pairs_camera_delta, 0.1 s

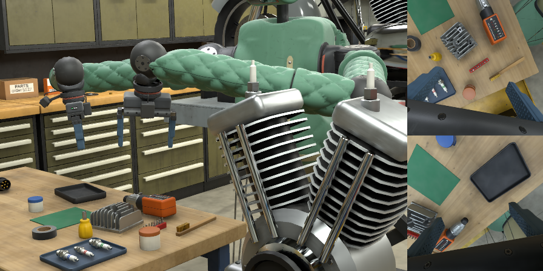R -359 21 1815, 14 98 14, -19 -11 98, 110. L -142 15 1524, -7 92 37, 99 2 13, 110. Camera 517, -3 -98 -18

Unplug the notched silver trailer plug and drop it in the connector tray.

R: position x=+25 y=+16 z=-7 rotation rx=+0.5 ry=+10.2 rz=+0.4 | L: position x=+3 y=-5 z=+41 rotation rx=+2.9 ry=-7.1 rz=-0.9
